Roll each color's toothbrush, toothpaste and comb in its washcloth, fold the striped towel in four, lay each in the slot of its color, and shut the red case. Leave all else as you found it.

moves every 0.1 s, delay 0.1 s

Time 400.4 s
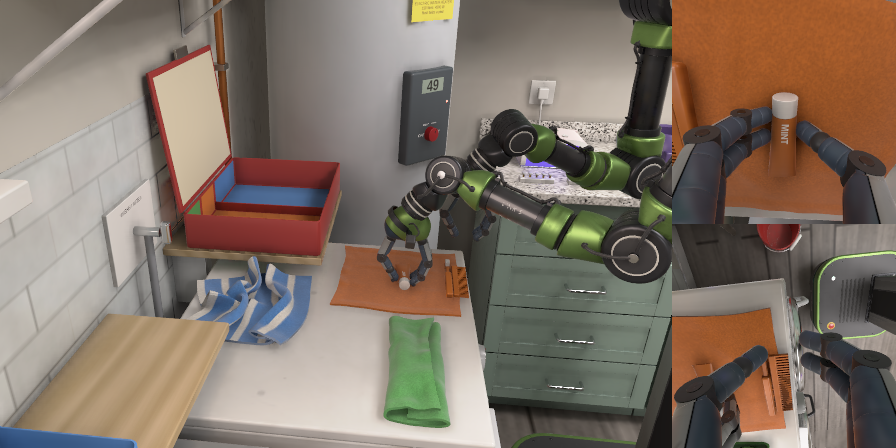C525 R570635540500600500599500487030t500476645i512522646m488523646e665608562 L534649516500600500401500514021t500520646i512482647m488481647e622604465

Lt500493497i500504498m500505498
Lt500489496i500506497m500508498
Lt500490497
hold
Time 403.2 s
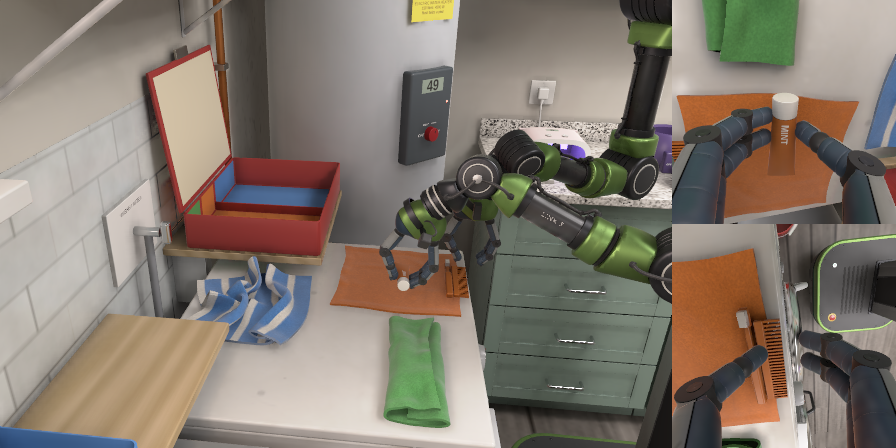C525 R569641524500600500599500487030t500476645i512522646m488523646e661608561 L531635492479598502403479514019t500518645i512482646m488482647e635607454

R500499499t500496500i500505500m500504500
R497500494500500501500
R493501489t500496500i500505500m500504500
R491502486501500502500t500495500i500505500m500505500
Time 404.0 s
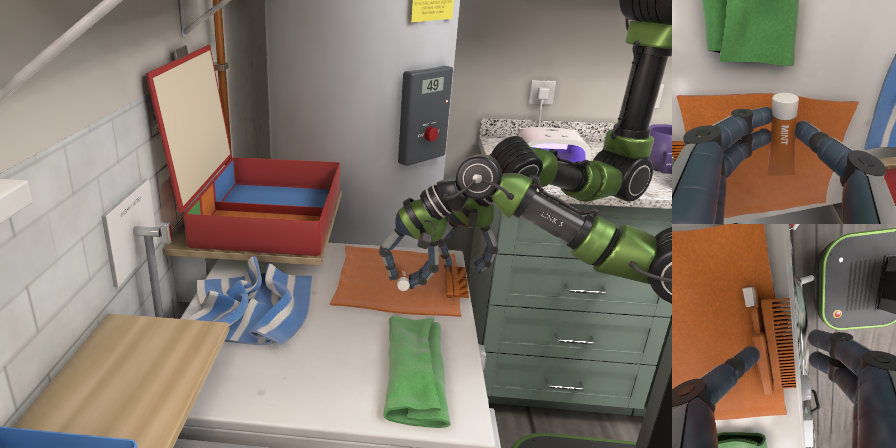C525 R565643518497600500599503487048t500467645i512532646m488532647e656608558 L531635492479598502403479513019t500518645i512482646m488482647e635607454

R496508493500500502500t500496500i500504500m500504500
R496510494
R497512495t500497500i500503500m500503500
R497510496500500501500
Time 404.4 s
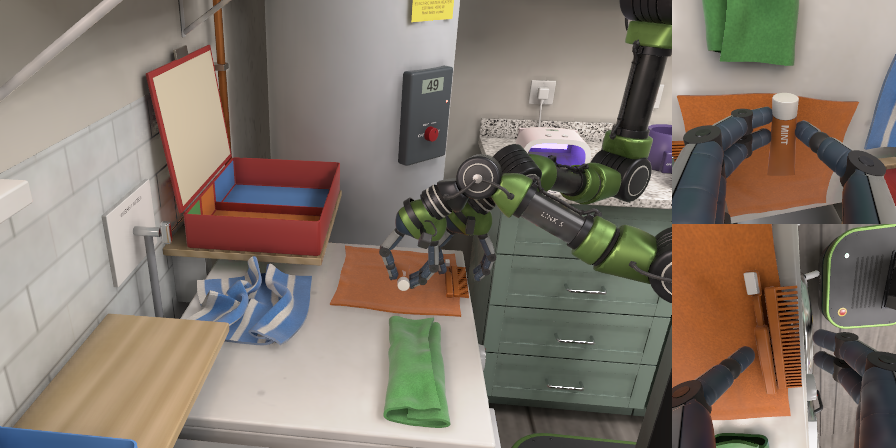C525 R563647516496600501599504487056t500463645i512536646m488536646e655608558 L531635492479598502403479513019t500518645i512482646m488482647e635607454

R498508497
R497504499
R496502500
R495500501
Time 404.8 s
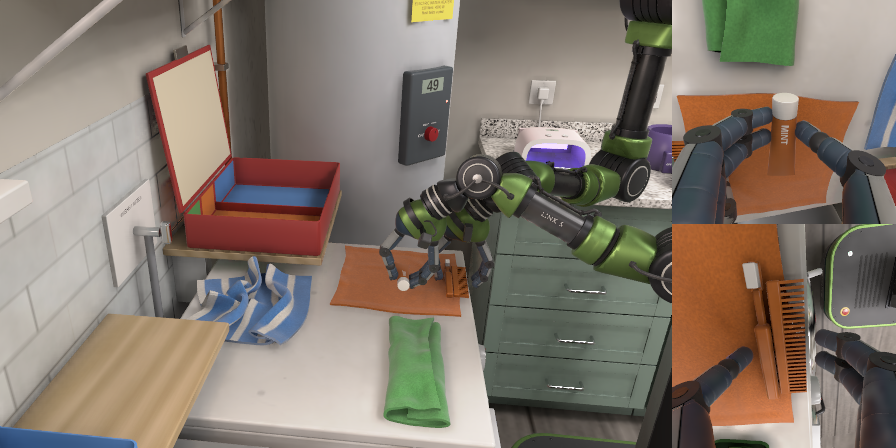C525 R561649516495600501599505486058t500462645i512537646m488537646e654608557 L531635492479598502403479513019t500518645i512482646m488482647e635607454

R494500501
R493499501
R492498501
R491498501500500499500
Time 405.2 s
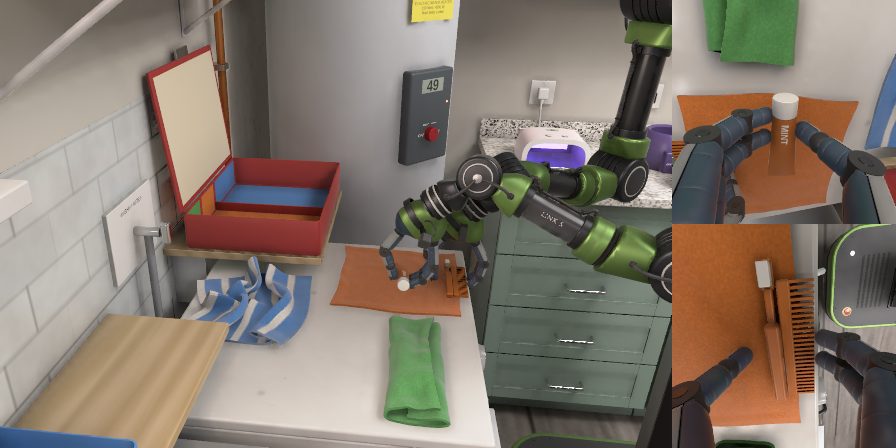C525 R559649516495600500599505487058t500462645i512537646m488537646e653608556 L531635492479598502403479513019t500518645i512482646m488482647e635607454

R491498502
R489498502500500499500
R488498502
R486499502
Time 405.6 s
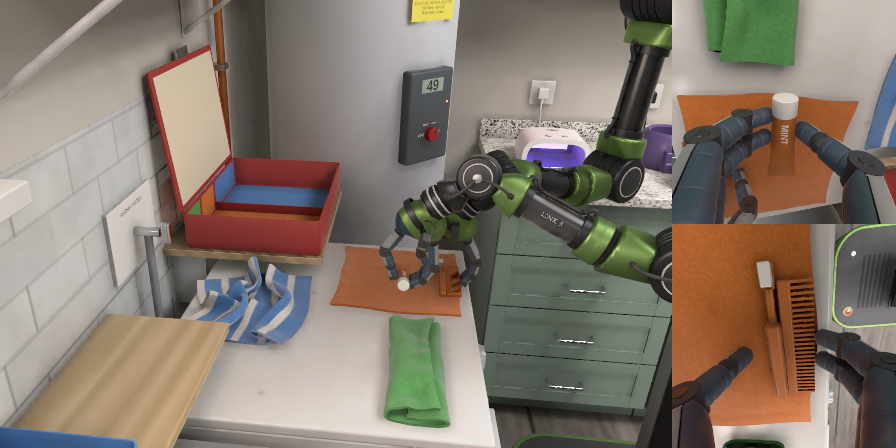C525 R555648516497600500599504487058t500462645i512537646m488537646e649607554 L531635492479598502403479513019t500518645i512482646m488482647e635607454

R485499502
R483499502
R483499502
R488499502
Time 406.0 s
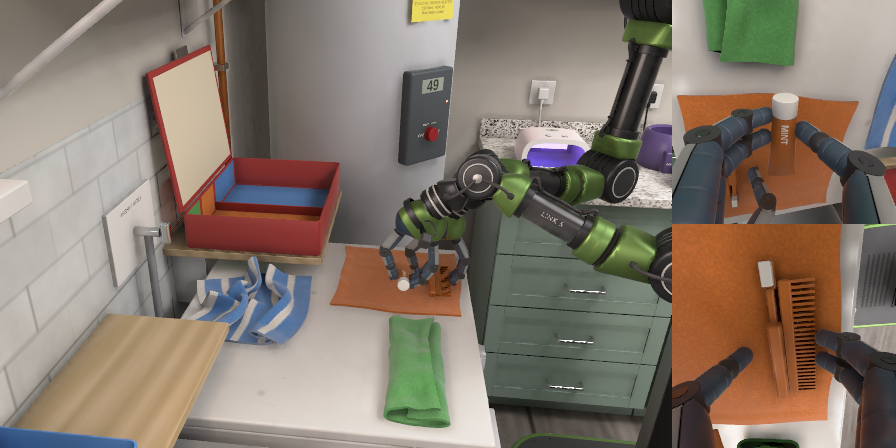C525 R549648517497600501599503487058t500462645i512537646m488537646e645607553 L531635492479598502403479513019t500518645i512482646m488482647e635607454

hold
hold
hold
R493500501
R485500502
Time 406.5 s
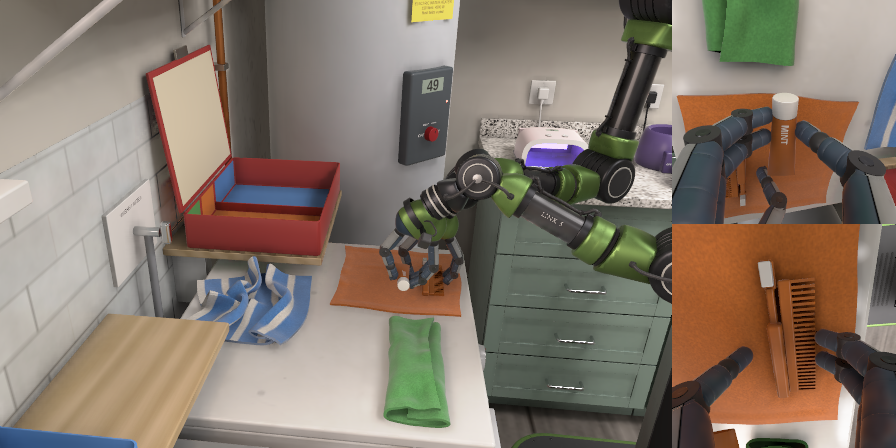C525 R547648517497600500599504487058t500462645i512537646m488537646e643606552 L531635492479598502403479513019t500518645i512482646m488482647e635607454

R480500503
R481500503
R484499503
R486499502
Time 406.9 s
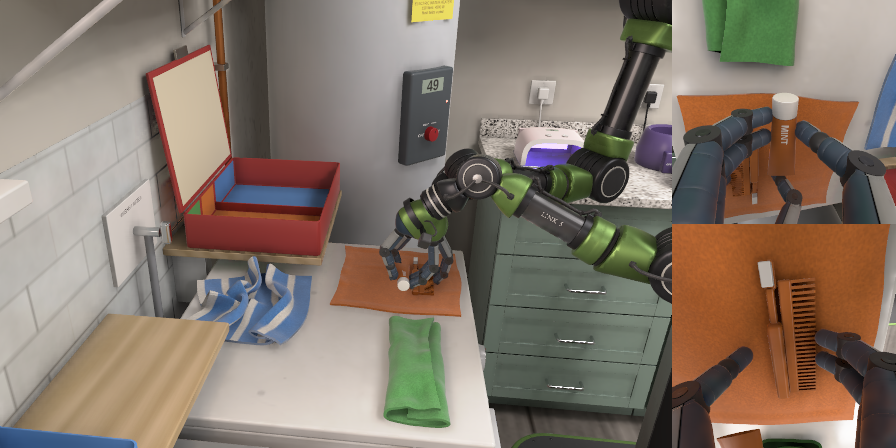C525 R541648518497600500599503487058t500462645i512537646m488537646e638605550 L531635492479598502403479513019t500518645i512482646m488482647e635607454

R487499502
R488499502
R491499502
R494499501
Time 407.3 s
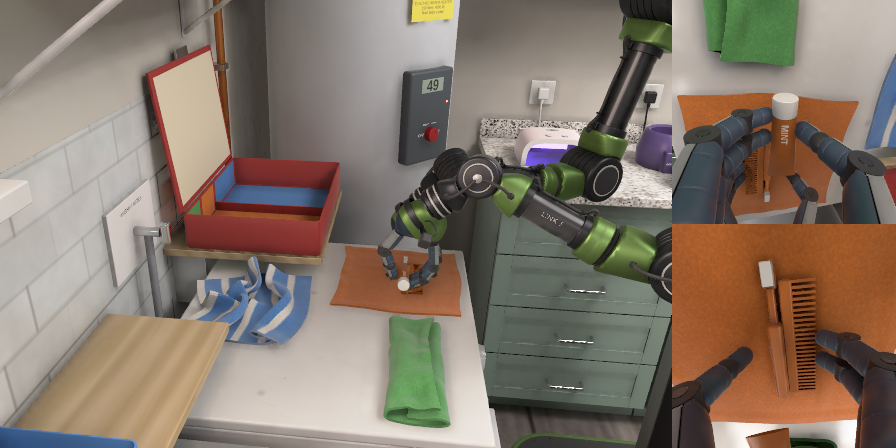C525 R536648519497600500599503487058t500462645i512537646m488537646e634604549 L531635492479598502403479513019t500518645i512482646m488482647e635607454

R498497501500500501500
R502495501t500499500i500501500m500501500
R505492501500500503500
R507489502501500504500t500498500i500502500m500502500
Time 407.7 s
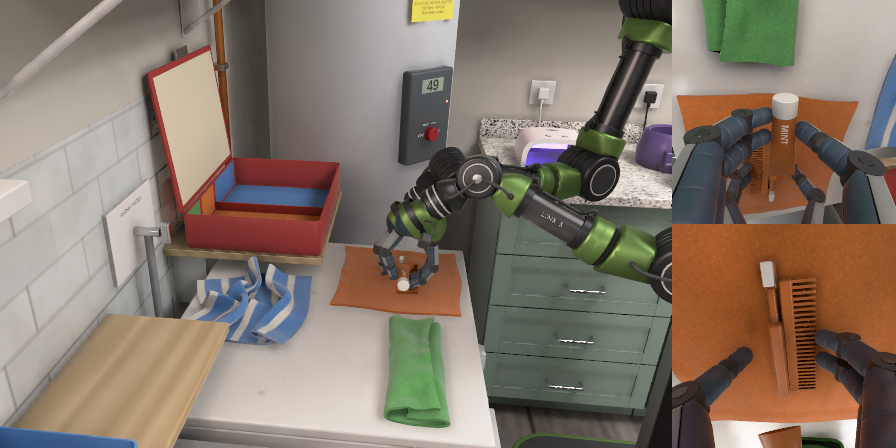C525 R535647519496600501599504487059t500462645i512537646m488537646e634604549 L531635492479598502403479513019t500518645i512482646m488482647e635607454

R510486507501500505500m500501500
R513484513501500506500i500502500m500502500
R518482521501500507500
R520481525501500508500m500501500
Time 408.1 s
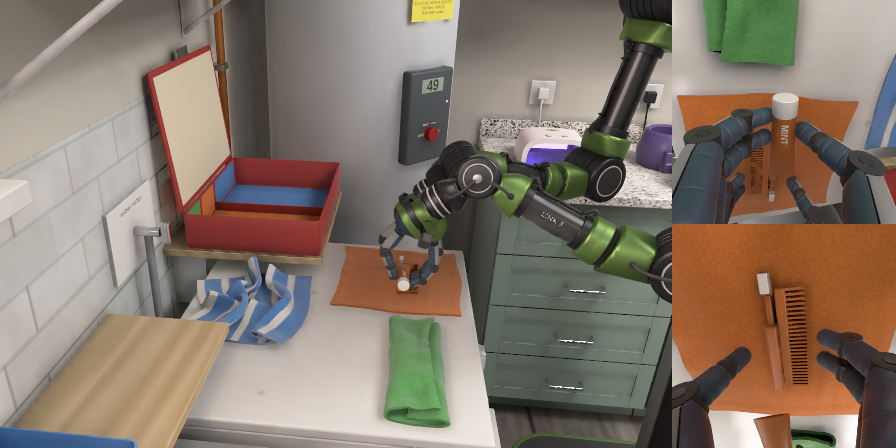C525 R538643522489599501599511487062t500460645i512539646m488539646e641606552 L531635492479598502403479513019t500518645i512482646m488482647e635607454

R516486520501500507500
hold
hold
hold
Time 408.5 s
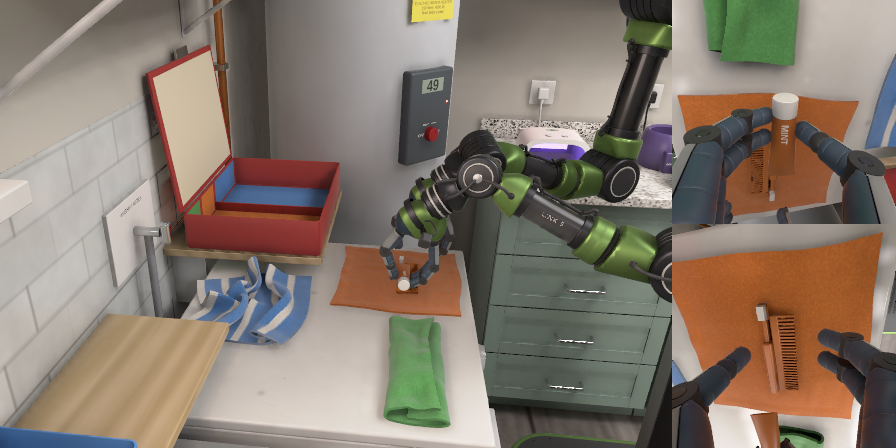C525 R543638528482598502597518487062t500460645i512539646m488539646e648607555 L531635492479598502403479513019t500518645i512482646m488482647e635607454

hold
R514501508501500505500 L503500508
R528501516501500510500 L506501517
R538503521502500513500 L508501524
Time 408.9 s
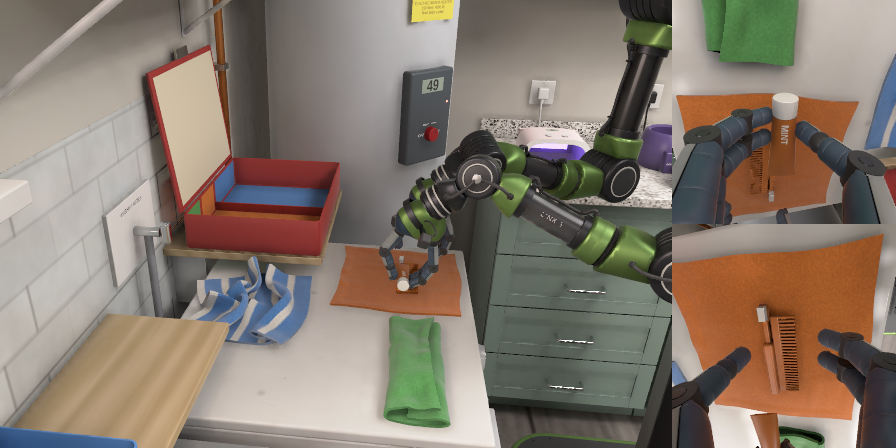C525 R544639529480598503597521487062t500460645i512539646m488539646e654608558 L531635493479598502403479513019t500518645i512482646m488482647e635607454

R537503520502500514500 L509502525
R533504516502500513500 L508503523
R528505511501500511500 L506504521
R523506506501500510500 L505504520501500499500
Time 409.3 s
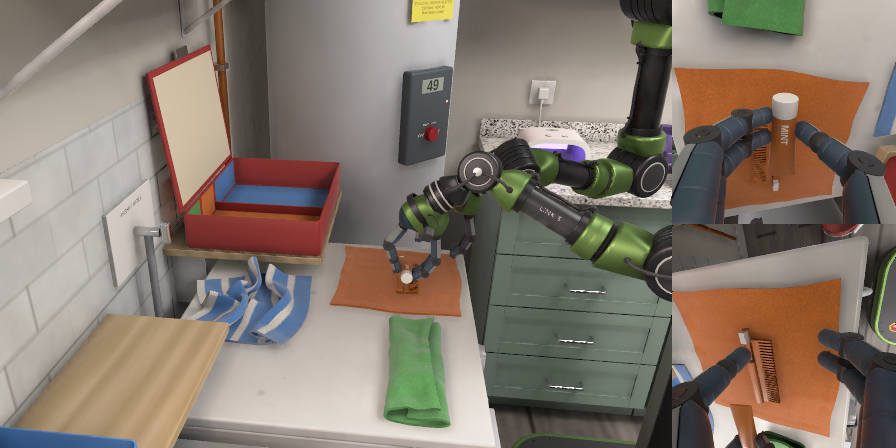C525 R556640536464593505592536487062t500460645i512539646m488539646e673607566 L534636501479598502403479513019t500518645i512482646m488482647e634607456

R520508503501500509500 L506504519
R519509501501500508500 L506505518
R518509501501500507500 L507506517
R516510501501500506500 L506506516
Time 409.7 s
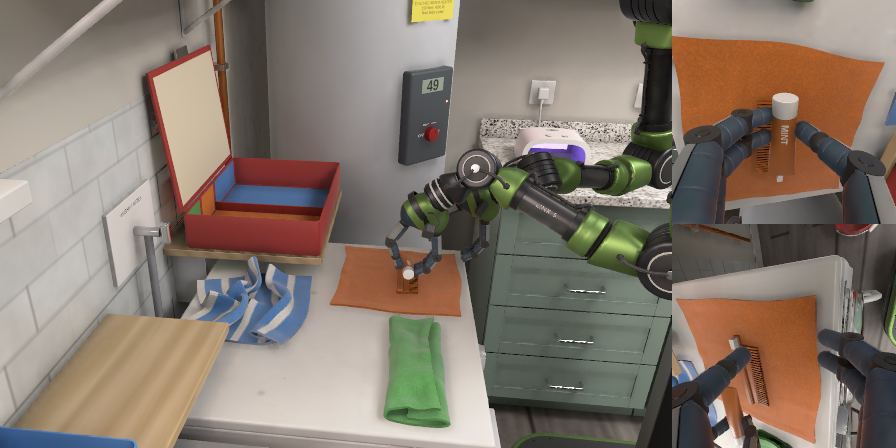C525 R563643537455589506588546488062t500460645i512539646m488539646e682604572 L535638508480598503403480513019t500518645i512482646m488482647e633607457

R514512501501500505500 L507507515
R512513500501500505500 L506508514
R509512499 L506508513
R506508499 L504505509
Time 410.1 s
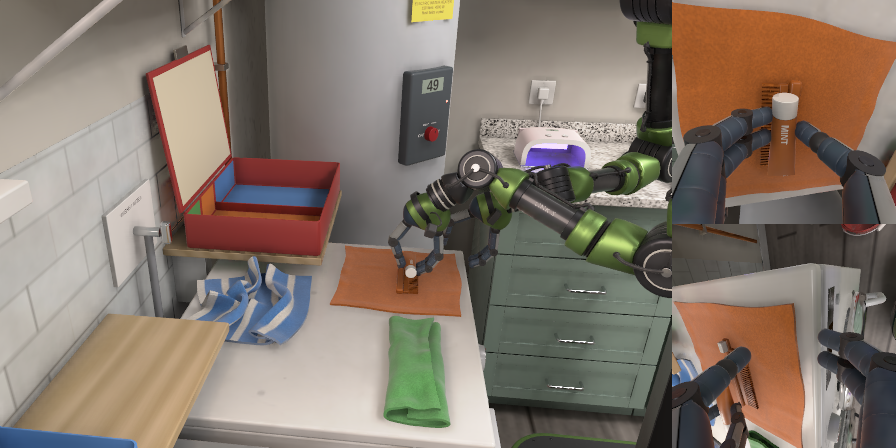C525 R567647538449586507585552488062t500460645i512539646m488539646e685602576 L537641514480598503403480513019t500518645i512482646m488482647e633607458

R503504499500500501500
hold
Li500506499m500508497
hold
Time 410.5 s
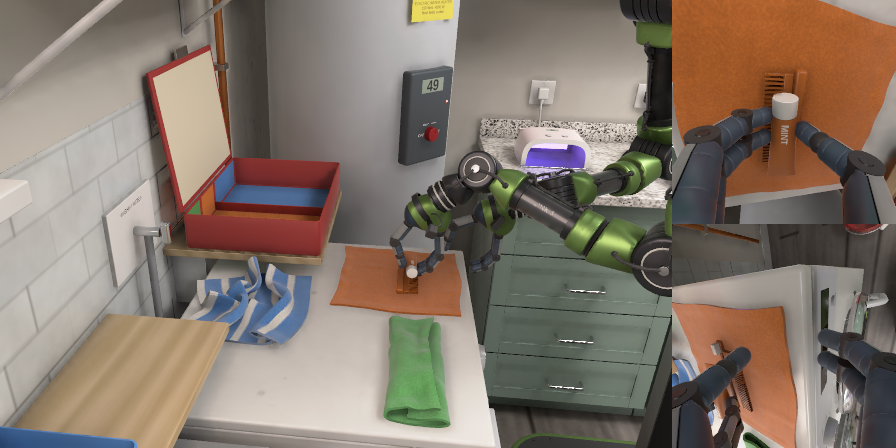C525 R568648538448585507584553488062t500460645i512539646m488539646e686602576 L538642516480598503403480513019t500518645i512482646m488482647e633607459

L501500499
L501502499
L500505499500499499500
L500507499
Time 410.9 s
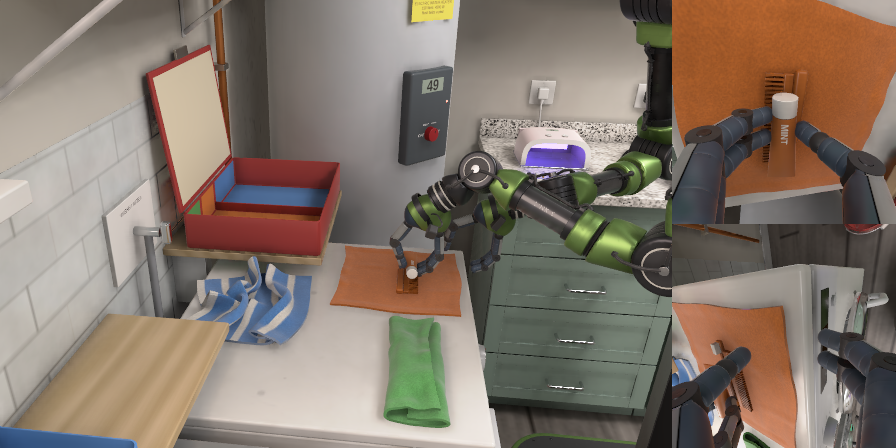C525 R568648538448585507584553488062t500460645i512539646m488539646e686602576 L538643515480598503403480513019t500518645i512482647m488482646e633607459

L500507499
L501506499
L501505499
L501504499
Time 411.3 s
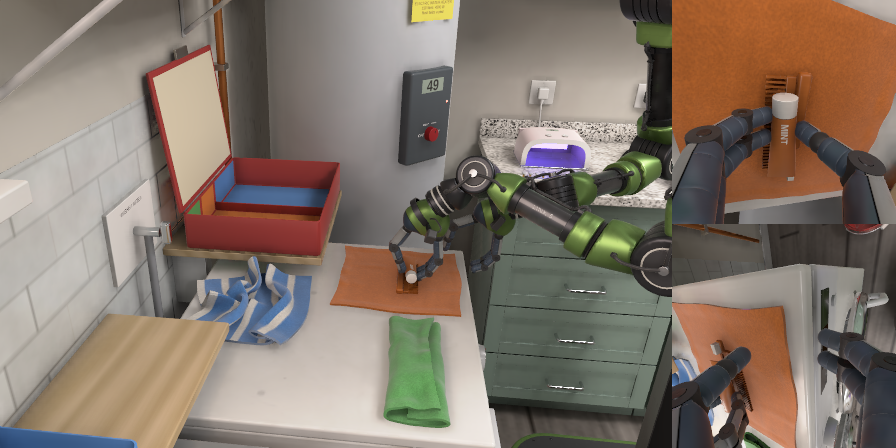C525 R568648538448585507584553488062t500460645i512539646m488539646e686602576 L538645515481598503403481512019t500518645i512482647m488482646e633607459

L501503499
hold
hold
hold
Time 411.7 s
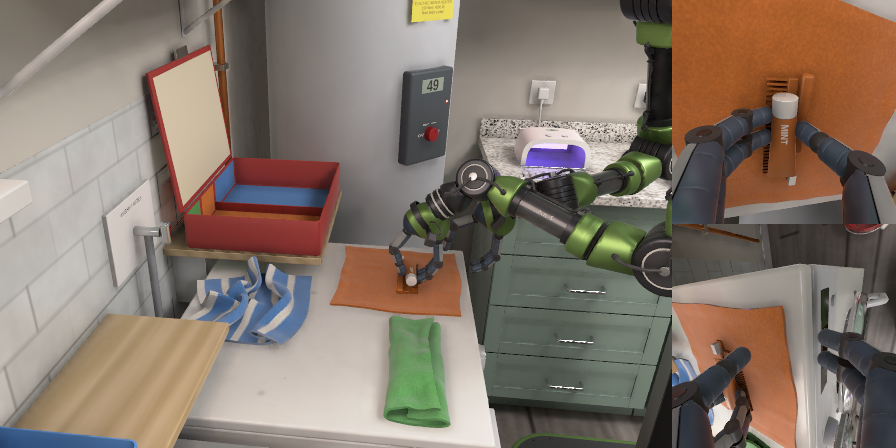C525 R568648538448585507584553488062t500460645i512539646m488539646e686602576 L538646515481598503403481513019t500518645i512482647m488482646e633607458

L501500500t500490496i500507497m500509497
L501500500499501499500t500491497i500506498m500507498
L501500501t500497499i500502499m500503499
Lt500501500i500499500m500499500
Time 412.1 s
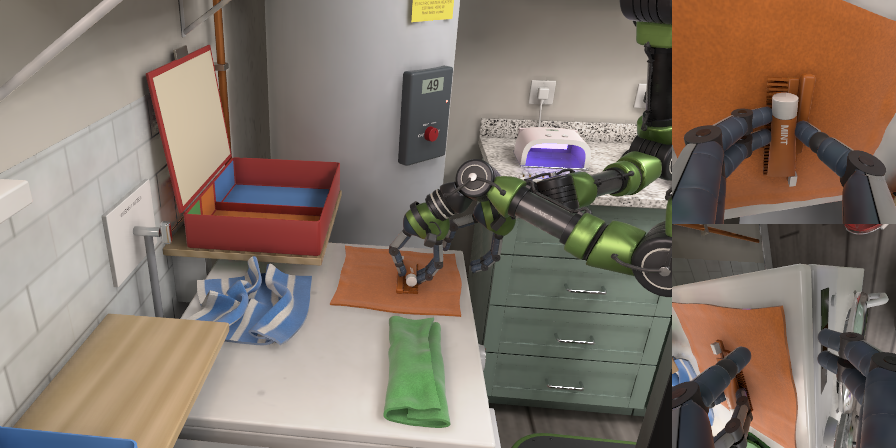C525 R568648538448585507584553488062t500460645i512539646m488539646e686602576 L538647515482598502403481513019t500518645i512482647m488482647e632607459

Lt500503500i500498500m500498500
Lt500504500i500496500m500497500
Lt500504500i500496500m500496500
Lm500497500
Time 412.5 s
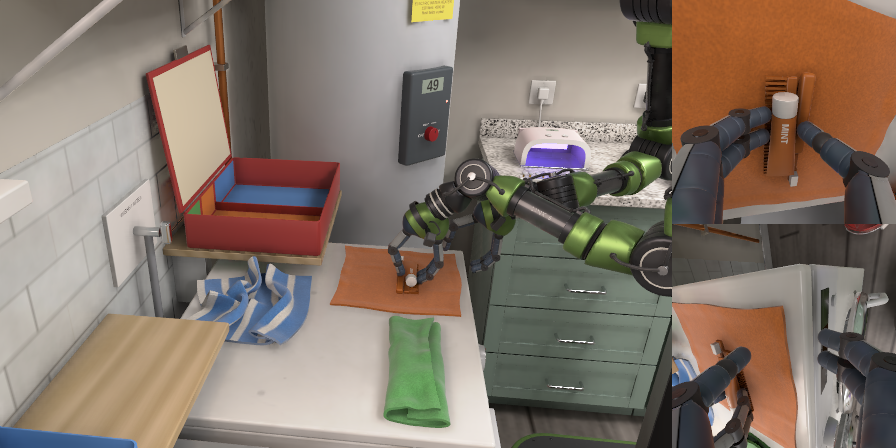C525 R568648538448585507584553488062t500460645i512539646m488539646e686602576 L538647515482598502403482514027t500522645i512478647m488478647e632607459

Li500498500
Lt500503500i500495500m500497500
L501499499t500503500i500495500
Lm500498500
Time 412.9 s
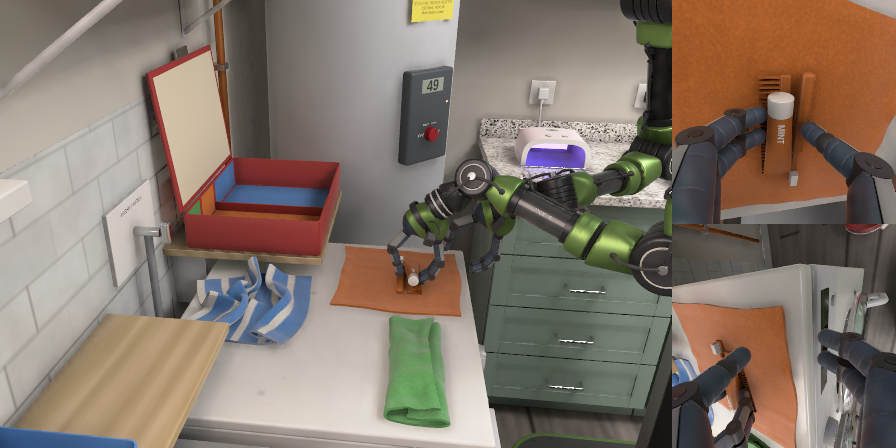C525 R568648538448585507584553488062t500460645i512539646m488539646e685602576 L538646515482598502403482514034t500526645i512474647m488474647e632607459

L501499499i500497500
L501498500t500503500i500495499m500497499
L501495500i500496500m500497499
L501490499t500505500i500495500m500495499
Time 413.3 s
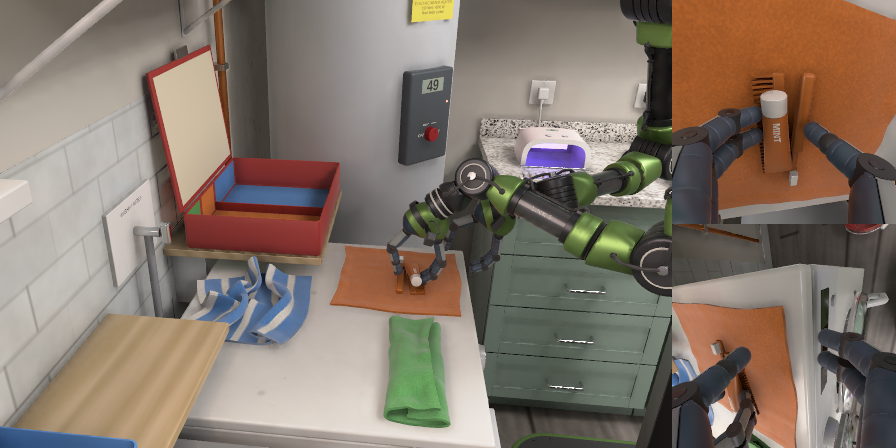C525 R568648538448585507584553488062t500460645i512539646m488539646e685602576 L538646515482598502403482514041t500528645i512470646m488472646e632607459

L502486498i500498500m500497500
L503484497t500505500i500497500m500496500
L506485494501500502500
L509488490501500504500t500504500i500497500m500496500
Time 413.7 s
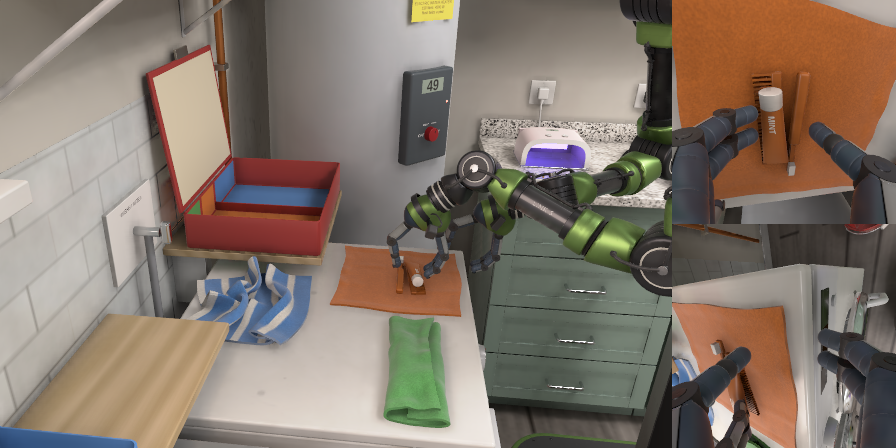C525 R568648538448585507584553488062t500460645i512539646m488539646e686602576 L539641515481598502403481514049t500534645i512467646m488468646e633607458

L515491484501500507500t500503500
L520492480501500508500t500504500i500497500m500496500
L523494478501500510500
L524495478501500510500t500503500i500497500
